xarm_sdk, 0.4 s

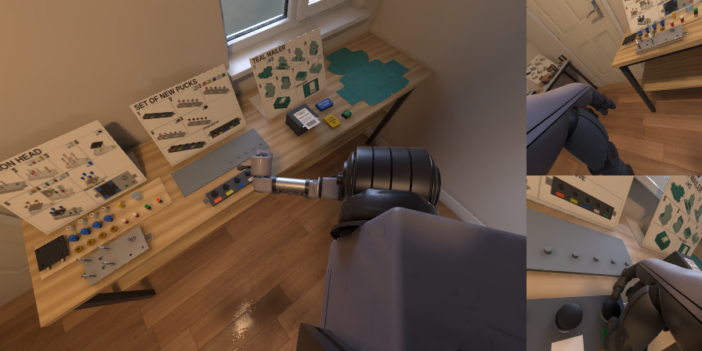R 311 -508 21, 1 2 -100, 21 -98 -2, 12, tips 13 27 108, 22 63 110, 5 45 62, -12 43 56, -28 40 51. L 320 309 187, 0 0 -100, -100 0 0, 96, tips 15 12 123, 26 -105 124, 5 -106 125, -16 -106 122, -40 -102 103. Base. Camera 176 -61 865, 11 -43 -89, -97 -25 0
right.set_servo_cartesian([311.3, -508.2, 20.5, -178.8, -0.6, 12.0])
right.set_gripper_position(110)
right.move_thumb(12.7, 26.8, 108.1)
right.move_index(22.4, 63.5, 109.6)
right.move_middle(5.0, 45.1, 62.5)
right.move_ring(-11.8, 42.7, 55.5)
right.move_little(-27.7, 39.8, 50.5)
left.set_servo_cartesian([320.5, 309.3, 186.8, -179.9, 0.1, -89.9])
left.set_gripper_position(850)
left.move_thumb(15.0, 12.0, 123.1)
left.move_index(25.9, -105.4, 124.4)
left.move_middle(5.0, -106.2, 125.3)
left.move_ring(-16.1, -106.4, 121.7)
left.move_little(-39.7, -102.0, 103.2)
base.move(0.0, 0.0, 0.0)

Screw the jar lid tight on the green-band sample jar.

right.set_servo_cartesian([309.9, -504.7, 17.8, -178.9, -0.4, -23.9])
right.set_gripper_position(0)
right.move_thumb(13.1, 29.3, 107.6)
right.move_index(21.9, 60.9, 108.6)
right.move_middle(5.0, 44.3, 63.0)
right.move_ring(-11.6, 42.3, 55.9)
right.move_little(-27.4, 39.5, 50.8)
left.set_servo_cartesian([320.3, 309.9, 186.7, -180.0, 0.0, -89.9])
left.move_thumb(15.0, 11.9, 123.1)
base.move(0.1, 0.0, 0.0)
